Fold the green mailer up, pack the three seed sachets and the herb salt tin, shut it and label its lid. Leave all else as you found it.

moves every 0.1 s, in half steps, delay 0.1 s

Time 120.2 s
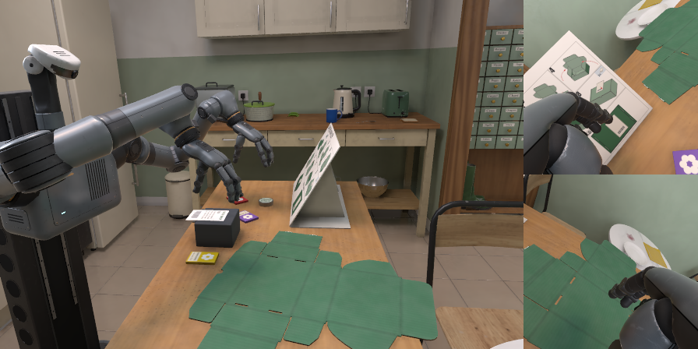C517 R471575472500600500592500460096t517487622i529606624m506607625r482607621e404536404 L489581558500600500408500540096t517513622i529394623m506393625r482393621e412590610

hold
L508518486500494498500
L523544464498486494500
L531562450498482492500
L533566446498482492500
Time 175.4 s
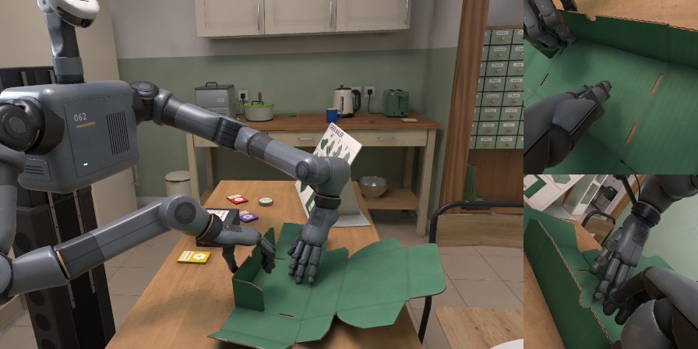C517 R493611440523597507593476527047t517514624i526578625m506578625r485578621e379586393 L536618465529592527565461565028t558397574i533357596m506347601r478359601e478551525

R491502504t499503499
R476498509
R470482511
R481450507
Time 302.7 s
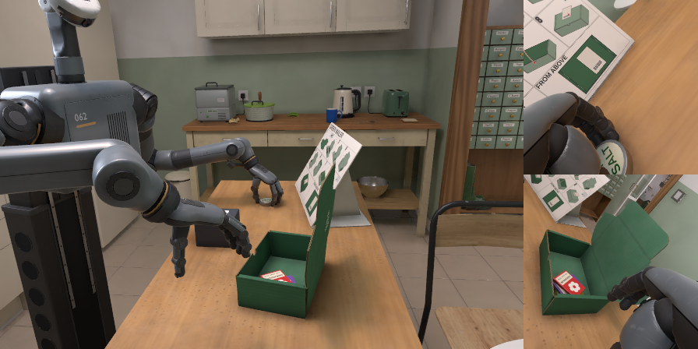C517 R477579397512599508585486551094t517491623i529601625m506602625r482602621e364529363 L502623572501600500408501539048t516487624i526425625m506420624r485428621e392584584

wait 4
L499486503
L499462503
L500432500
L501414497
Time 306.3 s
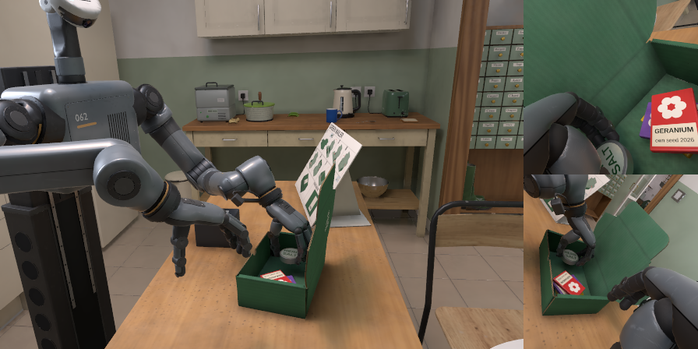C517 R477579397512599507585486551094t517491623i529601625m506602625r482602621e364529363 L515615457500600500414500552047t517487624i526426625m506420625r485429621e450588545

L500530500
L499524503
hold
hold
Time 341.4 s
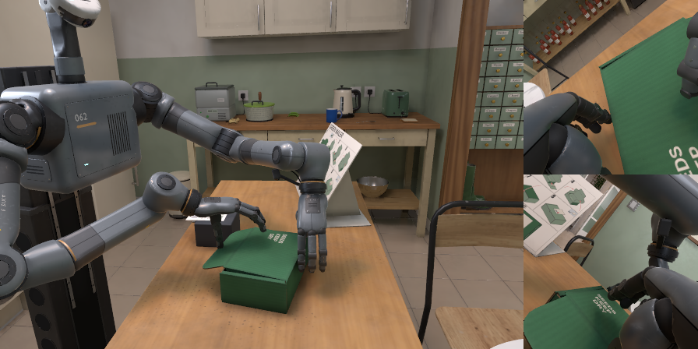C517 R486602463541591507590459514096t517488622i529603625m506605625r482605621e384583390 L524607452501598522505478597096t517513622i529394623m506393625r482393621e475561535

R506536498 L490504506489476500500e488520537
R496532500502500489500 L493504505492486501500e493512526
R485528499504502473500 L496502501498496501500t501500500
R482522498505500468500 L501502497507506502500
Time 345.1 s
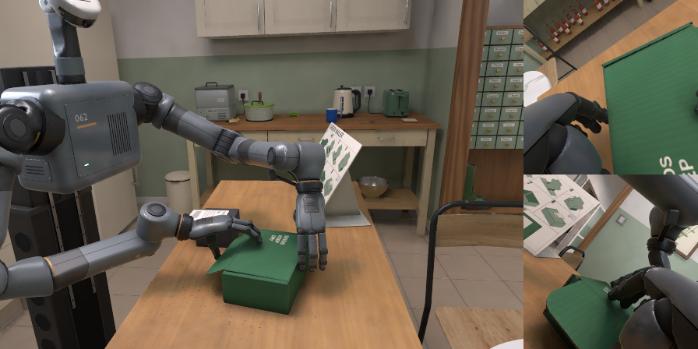C517 R484611463555583509582444513096t517490622i529603625m506605625r482605621e372588394 L523607453499597522497478597096t517513622i529394623m506393625r482393621e474562538

hold
Rt499500500 Li500501500
Rt500500499 Li500502500
Li500503501
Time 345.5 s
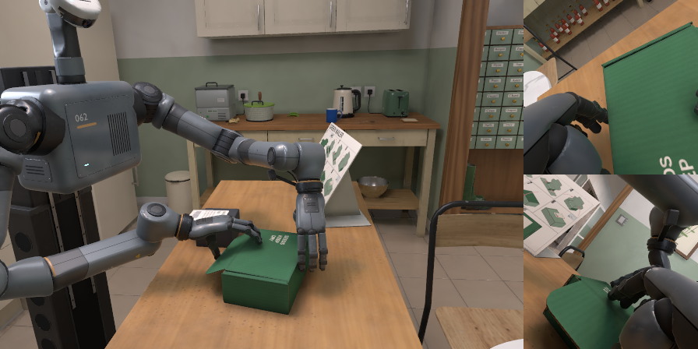C517 R484611463555583509582444513096t517489622i529603625m506605625r482605621e372588394 L523607453499597522497478597096t517513622i529394623m506393625r482393621e474562538

Li500504501
Rt500500501 Li499505502
Li499506502
Rt500500501i500502499 Li499506502
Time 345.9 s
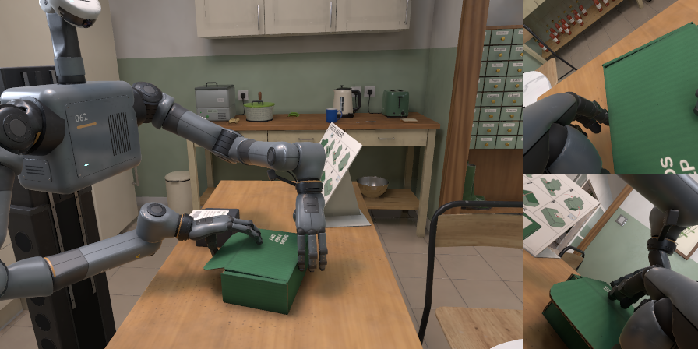C517 R484611463556583509582444513096t517489622i529603625m506605625r482605621e372588394 L523607452499597522498478597096t517513622i529398624m506393625r482393621e474562538

Li499506501
Ri500502499
hold
Rt500503501i500503499 Li500504501
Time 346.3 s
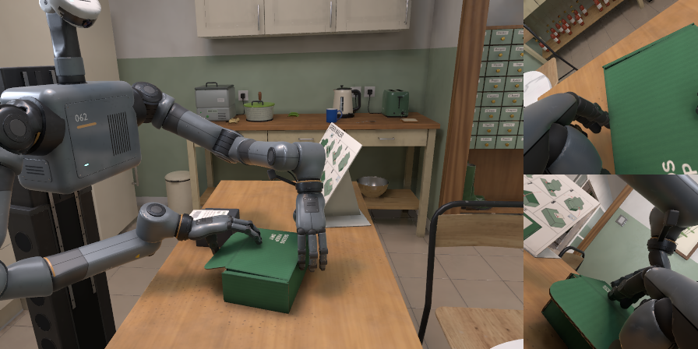C517 R484611463556583509582444513096t517487622i529603625m506605625r482605621e371588394 L523607452499597522497478597096t517513622i528402625m506393625r482393621e474562538

Li500505501
Rt500504501i500504499
Li500503501
Ri500502499
Ri500499500
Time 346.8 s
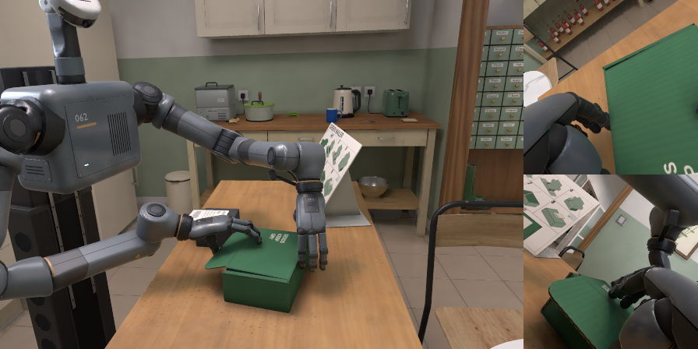C517 R484611463556583509582444513096t518489623i529606624m506605625r482605621e371588394 L523607452499597522497478597096t517513622i528405626m506393625r482393621e474562538

Li500501500
Rt499501500i500499501
Rt498501500
Li500501500
Li500501500
hold
Rt499501500 Li500499500
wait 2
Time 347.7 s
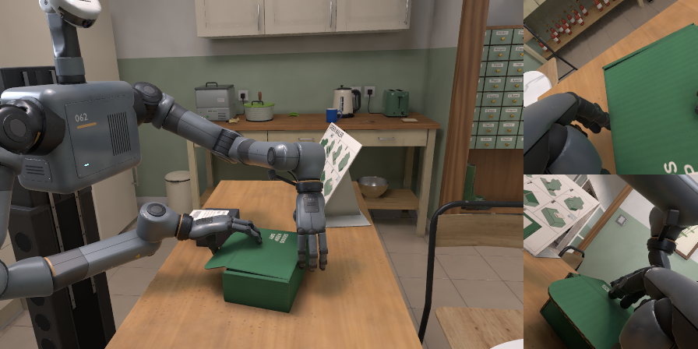C517 R484611463556583509582444513096t517490622i529605624m506605625r482605621e372588394 L523607453499597522497478597096t517513622i528403626m506393625r482393621e474562538

Rt499502500
Rt499504500
hold
hold
Rt500502501
hold
hold
hold
Rt500502500
Rt500501500 Li500499500
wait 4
Li500499499
hold
hold
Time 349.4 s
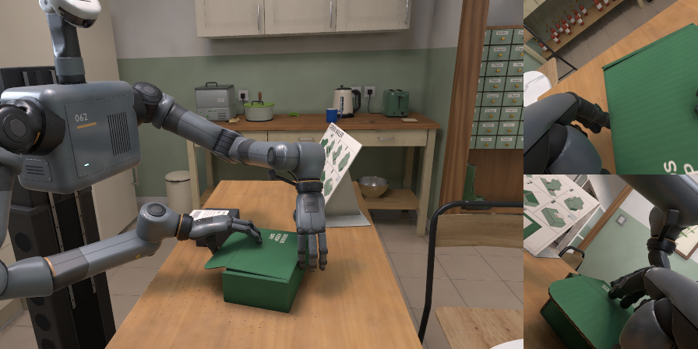C517 R484611463556583509582444513096t517493622i529605624m506605625r482605621e371588394 L523607452499597522497478597096t517513622i528402626m506393625r482393621e474562538

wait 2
Li500501500
Li500502501
Li500502501
Li500503501
Li500504501
Li500503501
Li500503501
Li500502500
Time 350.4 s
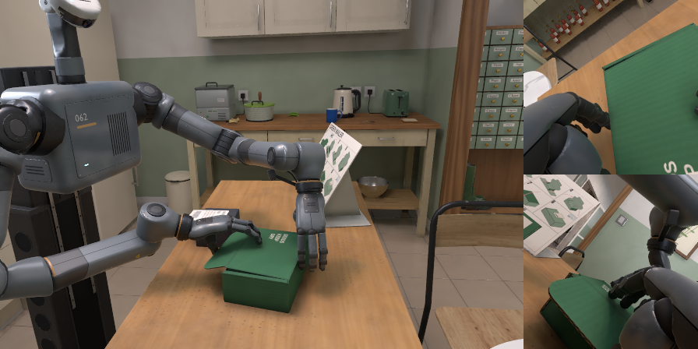C517 R484611463556583509582444513096t517493623i529605624m506605625r482605621e371588394 L523607452499597522497478597096t517513622i528403626m506393625r482393621e474562538

hold
Li500501500
Li500501501
Li500502501
Li500501500
Li500500499
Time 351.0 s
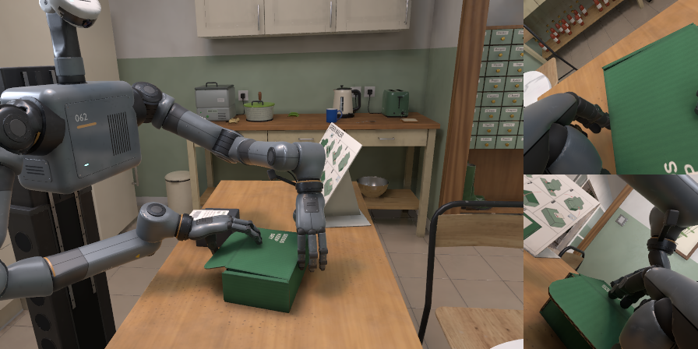C517 R484611463556583509582444513096t517493622i529605624m506605625r482605621e371588394 L523607452499597522497478597096t517513622i528403626m506393625r482393621e474562538

Li500499499
hold
Li500499500
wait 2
Li500501500
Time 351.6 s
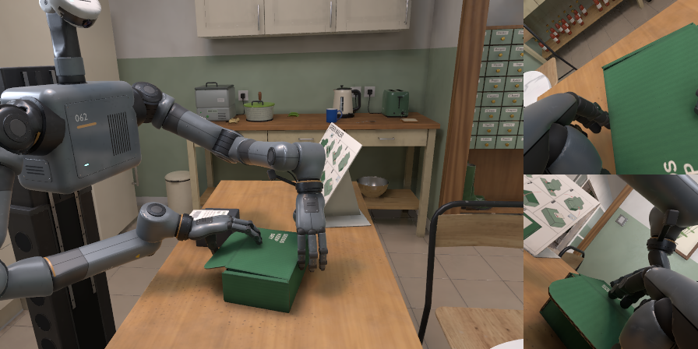C517 R484611463556583509582444513096t517493622i529605624m506605625r482605621e372588394 L523607453499597522497478597096t517513622i528403626m506393625r482393621e474562538

Li500502501
Li500503501
hold
Li500501500
hold
hold
Li500499500
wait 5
Li500500499
Li500499499
hold
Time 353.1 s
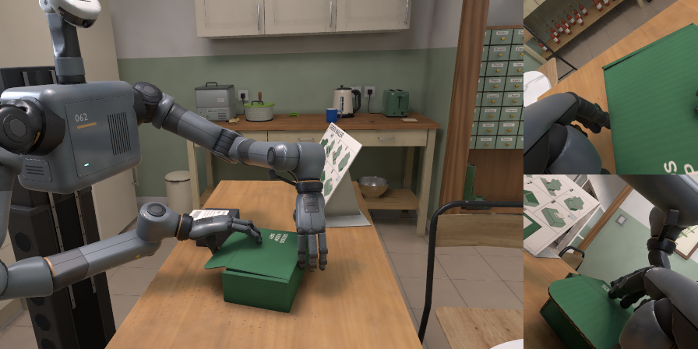C517 R484611463556583509582444513096t517493622i529605624m506605625r482605621e371588394 L523607453499597522497478597096t517513622i528403625m506393625r482393621e474562538

Li500501501
Li500503501
R500500500
Li500501500
hold
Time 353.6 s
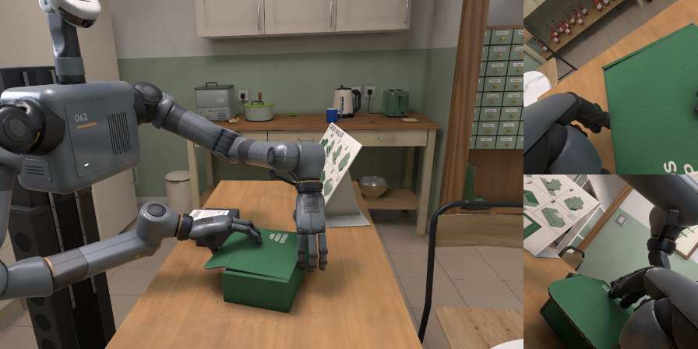C517 R484611463556583509582444513096t517493622i529605624m506605625r482605621e371588394 L523607452499597522497478597096t517513622i528403626m506393625r482393621e474562538

Li500501500
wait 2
Rt499502500 Li500502501
Li500502501
hold
Rt499500500 Li500501500
R496492506498498511500 L499500503500498500500
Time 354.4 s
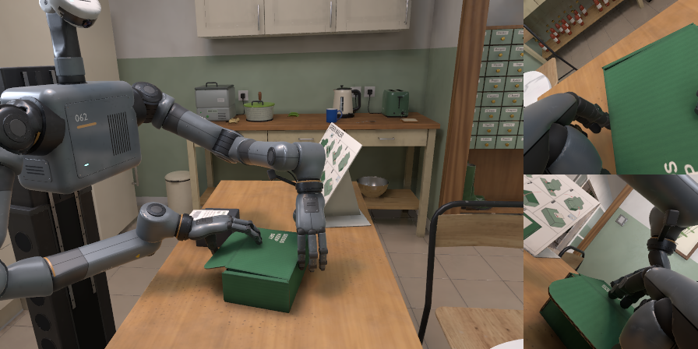C517 R484611463556583509582444513094t517494622i529605624m506605625r482605621e371588394 L523607452499597522497478597096t517513622i528403626m506393625r482393621e474562538

R490484512497498525500 L500502504497496499500i500500499
R491480514496498534500 L500502504496496500500i500499500
R496482512493498537500t500498500 L500502506496496500500i501495499
R501482508493498537500t500496500e575474488 L500502506496496500500i501492498
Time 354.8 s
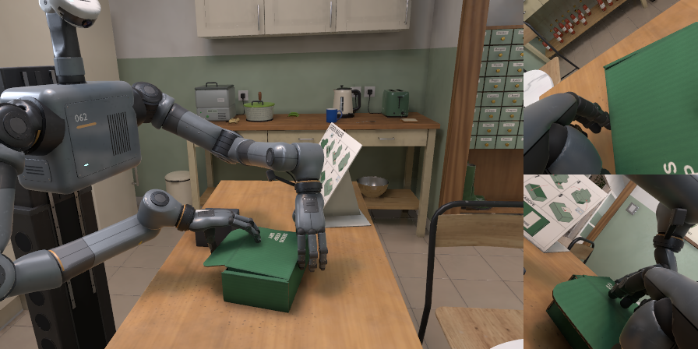C517 R482609465543590508589457514095t517493622i529605624m506606624r482605621e379586392 L523607453499598521495479598096t517513622i528403625m506393625r482393621e474563539

R506482504493498537500i500499500e575472495 L500502504496494500500i501493498
R515484501495500536500e574474504 Li501495499
R525486497494500534500
R529492493 Lt502500500i500499500
